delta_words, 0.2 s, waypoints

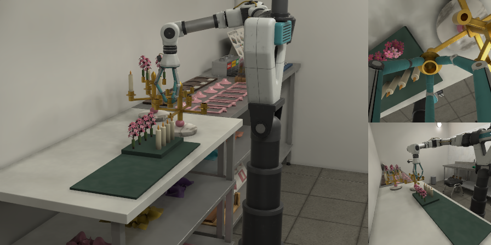R -59 549 2403, 0 100 0, 99 0 12, 23, tips 0 -17 199, 16 9 199, -16 10 199. Base. Camera 728, 0 26 97, 100 0 0

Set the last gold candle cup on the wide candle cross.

R right 1 down 14 away 5 tipaway 0 close 14t500510497i486492495m513492495 B500501500
